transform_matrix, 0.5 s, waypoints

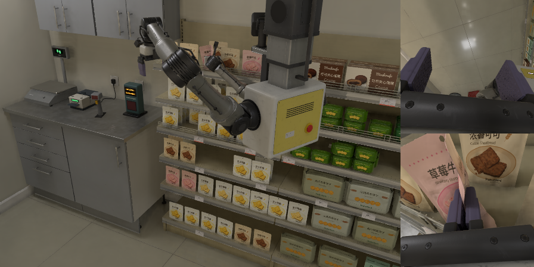R 792 -186 758, 85 -52 -10, -52 -85 0, 3. L 309 442 906, 0 0 -100, 0 -100 0, 94. Base. Camera -1048 1117 1342, 75 -50 -43, -55 -83 -1
right matrix: 0.083 -0.523 0.848 0.792 -0.055 -0.852 -0.521 -0.186 0.995 -0.003 -0.099 0.758; gripper: 0.003
left matrix: 1.000 0.001 0.001 0.309 0.001 -1.000 0.000 0.442 0.001 0.000 -1.000 0.906; gripper: 0.094
base: 0.000 0.000 0.000

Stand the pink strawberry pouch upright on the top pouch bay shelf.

right matrix: 0.084 -0.523 0.848 0.792 -0.055 -0.852 -0.520 -0.185 0.995 -0.003 -0.100 0.754; gripper: 0.042
